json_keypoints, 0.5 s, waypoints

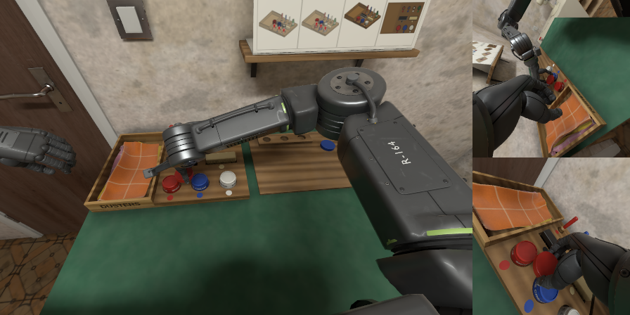R 499 63 879, -1 -1 -100, 97 25 -1, 44, tips 13 10 105, 19 67 105, 3 66 105, -11 59 102, -23 60 92. L 455 300 1001, 28 -2 -96, 9 100 1, 19, tips 16 -28 105, 18 -60 105, 3 -60 105, -10 -61 102, -23 -62 92. Base. Head -12 46. Camera 133 -14 1298, 68 -14 -72, -20 -98 0
{"right": {"points": [500.2, 64.9, 998.9, 468.0, 55.3, 879.4, 529.9, 71.4, 878.5], "thumb": [13.0, 10.0, 104.7], "index": [19.0, 66.8, 105.4], "middle": [3.5, 66.1, 105.4], "ring": [-10.7, 58.9, 102.5], "little": [-23.1, 59.6, 91.9]}, "left": {"points": [421.8, 302.5, 1116.3, 457.1, 319.5, 1001.2, 453.6, 280.7, 1001.0], "thumb": [15.7, -28.3, 104.9], "index": [17.9, -59.8, 105.4], "middle": [3.3, -59.9, 105.1], "ring": [-10.4, -60.6, 101.9], "little": [-23.0, -62.1, 92.0]}, "base": [0.0, 0.0, 0.000], "head": [-0.202, 0.801]}

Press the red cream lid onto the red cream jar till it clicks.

{"right": {"points": [502.7, 109.4, 986.2, 478.6, 102.6, 866.2, 526.6, 114.8, 866.2], "thumb": [17.0, 48.0, 92.7], "index": [17.0, 41.8, 99.4], "middle": [3.9, 50.3, 101.2], "ring": [-10.6, 58.0, 102.3], "little": [-23.0, 59.5, 91.9]}, "left": {"points": [421.7, 302.2, 1116.2, 457.0, 318.9, 1001.1, 453.5, 280.7, 1000.9], "thumb": [15.8, -28.3, 104.9], "index": [17.7, -59.6, 105.6], "middle": [3.3, -59.7, 105.3], "little": [-23.0, -62.2, 92.0]}}
